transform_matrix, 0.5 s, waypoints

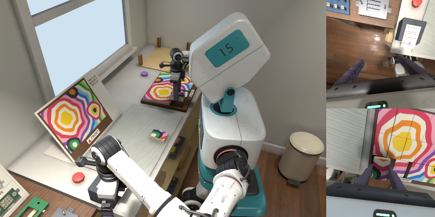R 246 -475 931, -6 2 -100, -21 -98 -1, 55. L 419 340 1052, 0 0 -100, 0 -100 0, 128. Base. Camera 244 796 1805, 5 -79 -61, -100 -7 1
right matrix: 0.975 -0.213 -0.059 0.246 -0.213 -0.977 0.019 -0.475 -0.062 -0.006 -0.998 0.931; gripper: 0.055
left matrix: 1.000 0.001 0.000 0.419 0.001 -1.000 -0.001 0.340 0.000 0.001 -1.000 1.052; gripper: 0.128
base: 0.000 0.000 0.000

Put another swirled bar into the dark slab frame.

right matrix: 0.967 -0.248 -0.062 0.237 -0.247 -0.969 0.018 -0.488 -0.064 -0.002 -0.998 0.929; gripper: 0.045
left matrix: 1.000 0.001 0.001 0.419 0.001 -1.000 0.000 0.340 0.001 0.000 -1.000 1.052
